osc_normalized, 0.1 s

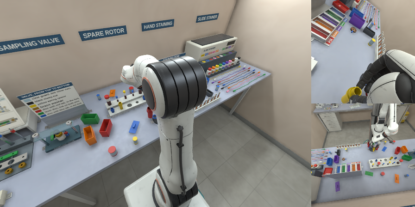R 515 -189 127, -1 0 -100, -18 -98 0, 20, tips 32 50 177, 31 89 177, 6 95 178, -14 57 94, -31 55 84. Base. Head -32 45. Camera 11 113 702, 60 -37 -70, -52 -85 0

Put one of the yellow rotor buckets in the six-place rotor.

[0.000, -0.002, -0.003, 0.000, 0.000, 0.000, 0.92, 0.000, 0.000, 0.000, 0.000, 0.000, 0.000, 0.000, 0.000, 0.000, 0.000, 0.000, 0.000, 0.000, 0.000, 0.000, 0.000, 0.000, 0.000, 0.000, 0.000]
